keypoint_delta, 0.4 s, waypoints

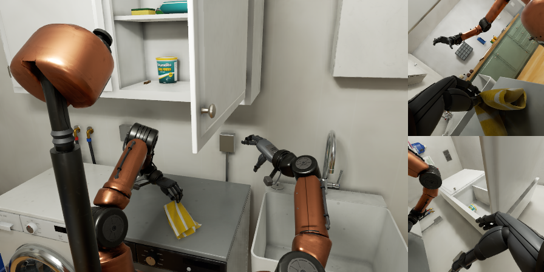R 146 382 884, -43 58 69, -32 -81 48, 81, tips 13 -11 103, 18 89 104, 3 89 106, -11 90 102. L -134 658 1054, 41 88 -24, -75 48 45, 0, tips 14 -45 102, 18 -57 105, 3 -53 105, -10 -51 102. Camera 1629, -1 33 94, 100 2 0

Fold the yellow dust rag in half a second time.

Rt500500500i500501500m500500500r500500500 L472513516499501502499501502t501493496i500505499m500502499r500500500
